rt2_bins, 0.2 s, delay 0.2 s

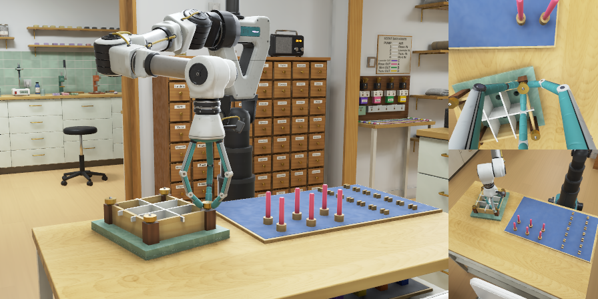R 538 -501 844, 0 0 -100, 76 -65 0, 22, tips 0 -17 198, 15 8 199, -15 9 199. Base. Camera 1464 -1134 1145, -80 58 -16, 59 81 0

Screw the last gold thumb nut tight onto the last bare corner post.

0 128 128 128 128 128 36 245 128 128 128 128 128 128 128 128 128 128 128 128
